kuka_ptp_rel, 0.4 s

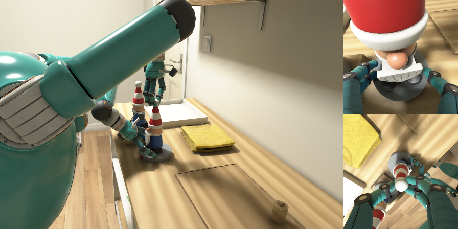R joints 138 36 -96 88 -57 78 44, 446 44 219, 0 1 -100, -86 -50 0, 17, tips 0 -18 145, 12 18 146, -12 15 146. L joints 96 46 -98 138 -159 88 12, 427 44 39, 71 -18 -68, -33 -94 -9, 93, tips 0 56 145, 12 -54 147, -12 -54 147. Torso joints 437. Base. Camera 43 -727 499, 49 80 -35, 86 -51 3

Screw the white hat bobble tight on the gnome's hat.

R: PTP_REL {A1 5.54, A2 -1.11, A3 -7.98, A4 -0.12, A5 6.52, A6 -4.69, A7 43.45}
R: GRIP(2.7)
L: PTP_REL {A1 0.05, A2 0.03, A3 0.03, A4 0.09, A5 0.02, A6 0.08, A7 0.00}
L: GRIP(77.7)
